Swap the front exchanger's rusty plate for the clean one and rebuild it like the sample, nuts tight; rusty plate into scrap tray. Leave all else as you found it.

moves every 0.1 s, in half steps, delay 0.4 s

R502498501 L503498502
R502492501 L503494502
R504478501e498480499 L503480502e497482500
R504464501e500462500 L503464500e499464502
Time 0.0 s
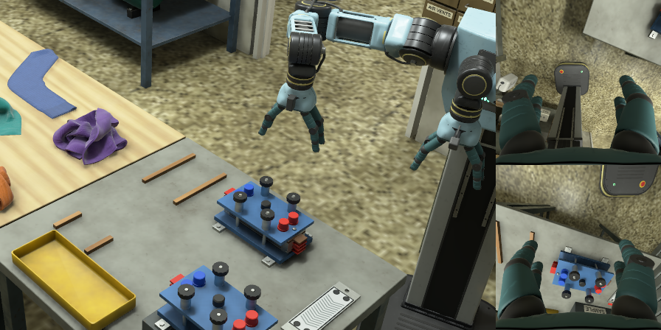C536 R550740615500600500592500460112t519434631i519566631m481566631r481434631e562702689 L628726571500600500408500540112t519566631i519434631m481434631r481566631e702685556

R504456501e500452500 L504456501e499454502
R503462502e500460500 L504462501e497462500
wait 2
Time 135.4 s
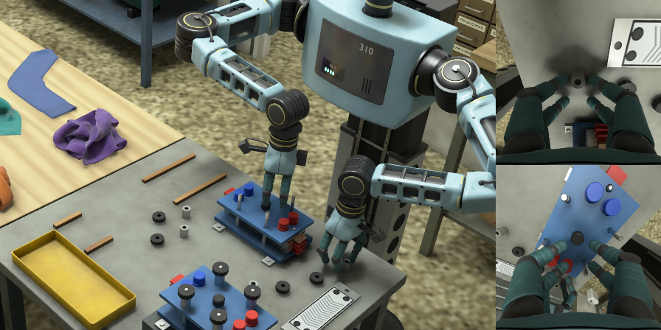C536 R542755577501600500516500599030t519477631i519522631m481523631r481477631e492693635 L578778555500600500432500427028t518522631i519478631m481478631r481522631e651709536

R499520504t500511500i500489499m500489500r500511500 L488388480498528499500t500517500i500483500m500483500r500518500
Rt500511500i500494499m500489500r500511500 L477390464498532499500t500519500i500481500m500480500r500520500
Rt500505500i500495500m500495500r500504500 L462408442500534500500
Rt500499499i500501500m500496500r500504500 L454430429500534500500
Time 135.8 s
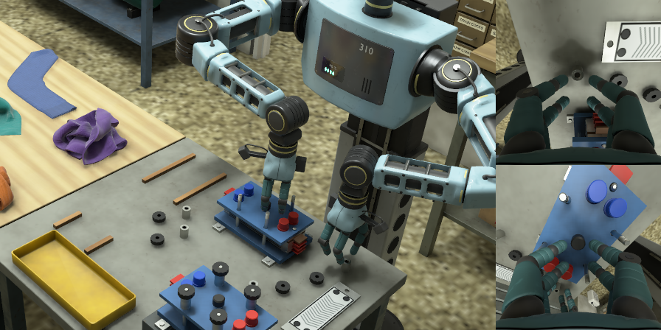C536 R541759577500600500517500599030t519477631i519522631m481523631r481477631e493694635 L578769554500600500429500429028t518522631i519478631m481478631r481522631e651707535

Rt500515493i500478490m500482491r500518491 L455456431500530500500m500497500
Rt500527485i500462476m500465477r500535477 L465476447500522500500m500499500
Rt500535478i500453462m500459464r500541464 L478490470
Rm500465469r500535469
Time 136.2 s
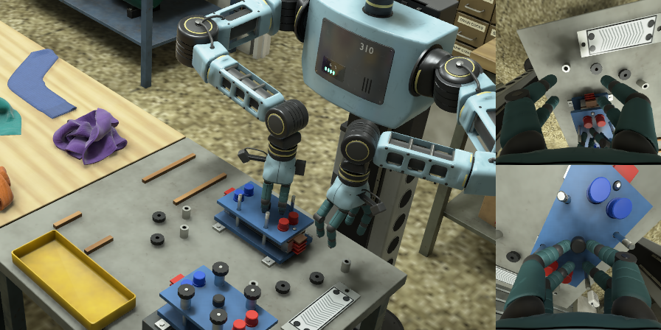C536 R541761576500600500516501599018t519483632i519517631m481513631r481486631e493695635 L573751547500600500417500444064t518540632i519461632m481460631r481540631e649700533

Ri500453461m500464467r500536468
Rt500534478i500453460m500464466r500536467
Ri500453459r500536466
R500496503
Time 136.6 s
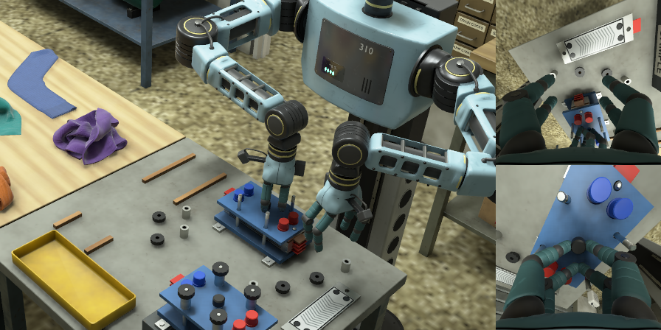C536 R541761576500600500516500599015t519485630i519516631m481504627r481495627e493696635 L567747538500600501411500454066t518541631i519459631m481458631r481542631e644699532

R500486503
R500472503
R500454503
R500436503
R502430504
R502418504
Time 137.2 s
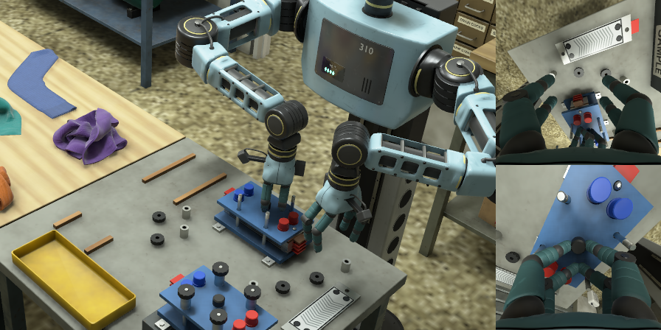C536 R541761576500600500516500599014t519485630i519515631m481504627r481495627e493696635 L567747537500600500411500454067t518541631i519459631m481458631r481542631e644699532

R500412503
R494408508 L500498503
R467430535
R437456565
